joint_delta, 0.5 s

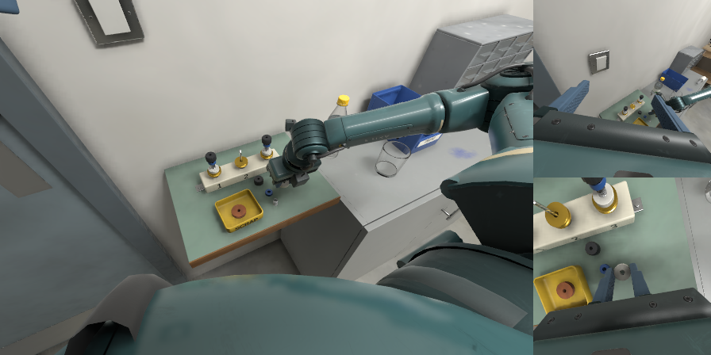R joints 81 63 -104 123 -127 66 74, 427 -257 48, 36 -2 -93, -7 -100 -1, 28. L joints 81 48 -36 127 -104 72 26, 435 90 476, 67 -67 -33, -73 -68 -10, 110. Torso joints 437. Base. Head -27 49. Camera 98 -36 512, 59 -30 -75, -46 -89 0

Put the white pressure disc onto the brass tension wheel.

R581349549342644542397493 L501500500499501501500500 B500500500
